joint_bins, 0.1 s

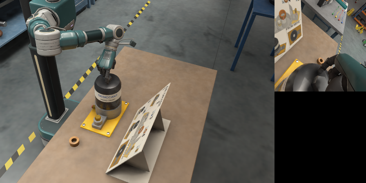R joints 115 47 -113 112 -95 113 -32, 478 -245 244, 0 -2 -100, 0 -100 2, 77, tips 4 -30 113, 20 80 125, 6 45 63, -10 43 56, -22 42 51. Torso joints 653. Base. Camera 876 -1124 1053, -20 71 -68, 94 32 6

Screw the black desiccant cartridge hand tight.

128 128 128 128 128 128 128 207 128 128 128 128 128 128 128 128 128 128 128 128 128 128 128 128 128 128 128
